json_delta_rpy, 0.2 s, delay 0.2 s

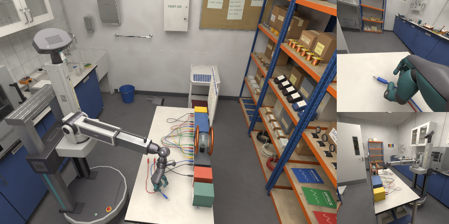R 699 -346 46, 32 -26 -91, -65 -76 -1, 9, tips 18 28 104, 17 68 105, 6 36 87, -9 31 78, -18 33 69. Base. Camera 771 -1040 1152, -5 81 -59, 100 6 1

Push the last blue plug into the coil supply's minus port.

{}
